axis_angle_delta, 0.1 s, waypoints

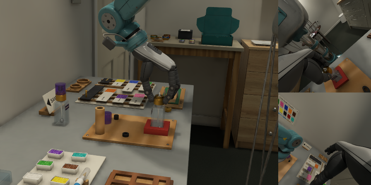R 469 -21 361, 0 0 -100, 100 0 0, 96, tips 15 -12 123, 21 106 124, 4 106 125. L 393 123 97, -3 -4 -100, 99 17 -4, 19, tips 15 -29 124, 23 -63 125, 6 -63 125. Camera 223 833 332, 29 -91 -29, -95 -31 4

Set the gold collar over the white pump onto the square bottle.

right position: 0.0 0.0 0.0
left position: 0.0 -0.1 -0.2; rotation: -0.23 0.05 0.97 0.2; gripper: 0.6; thumb: 0.0 0.1 0.0
